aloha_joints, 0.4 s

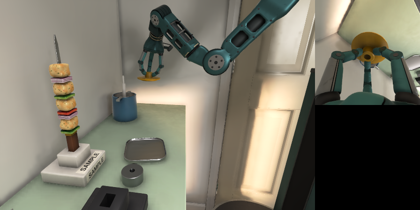R joints 7 33 102 -39 -100 -128, 573 -133 202, 22 -6 -97, -27 96 -12, 29, tips 0 -22 152, 20 12 151, -20 11 151. Torso joints 710. Camera 381 635 294, 18 -93 -30, -98 -19 0
[0.121, 0.578, 1.777, -0.675, -1.748, -2.237, 0.19, 0.000, -0.022, 0.152, 0.020, 0.012, 0.151, -0.020, 0.011, 0.151, 0.710]

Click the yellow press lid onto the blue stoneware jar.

[0.027, 0.785, 1.617, -0.673, -1.787, -2.266, 0.09, 0.000, 0.007, 0.135, -0.014, -0.008, 0.127, 0.015, -0.009, 0.126, 0.710]
